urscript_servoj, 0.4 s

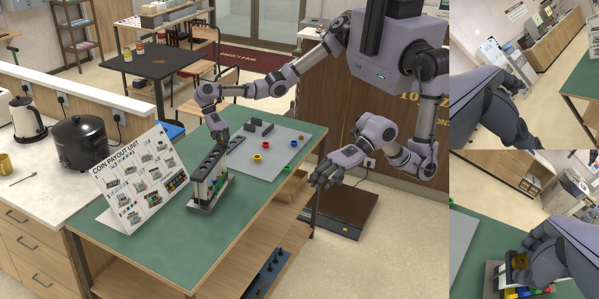R joints 45 14 52 46 -109 -103, 559 -315 205, 0 0 -100, -23 97 0, 23, tips 14 27 125, 22 66 126, 5 64 126, -11 40 66, -27 37 59. L joints 0 12 138 7 -80 11, 471 294 367, 34 -3 -94, -94 -3 -33, 96, tips 15 12 123, 26 -105 124, 5 -106 125, -16 -106 122, -40 -102 103. Torso joints 669. Base. Camera 1145 1071 1116, -34 -78 -53, -91 41 -3
servoj([0.7777, 0.2517, 0.9122, 0.8090, -1.9101, -1.8050]) # right
rq_move(194) # right
set_thumb([0.014, 0.027, 0.125]) # right
set_index([0.022, 0.066, 0.126]) # right
set_middle([0.005, 0.064, 0.126]) # right
set_ring([-0.011, 0.040, 0.066]) # right
set_little([-0.027, 0.037, 0.059]) # right
servoj([0.0002, 0.2042, 2.4020, 0.1256, -1.4042, 0.1922]) # left
rq_move(0) # left
set_thumb([0.015, 0.012, 0.123]) # left
set_index([0.026, -0.105, 0.124]) # left
set_middle([0.005, -0.106, 0.125]) # left
set_ring([-0.016, -0.106, 0.122]) # left
set_little([-0.040, -0.102, 0.103]) # left
set_torso([0.669])
set_base([0.000, 0.000, 0.0000])

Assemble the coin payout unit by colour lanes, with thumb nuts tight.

servoj([0.4576, 0.3288, 1.4248, 0.8678, -1.5648, -0.9978]) # right
rq_move(240) # right
set_thumb([0.017, 0.043, 0.121]) # right
set_index([0.021, 0.058, 0.123]) # right
set_middle([0.005, 0.058, 0.122]) # right
set_ring([-0.011, 0.040, 0.063]) # right
set_little([-0.027, 0.037, 0.057]) # right
set_base([0.000, 0.000, -0.0002])
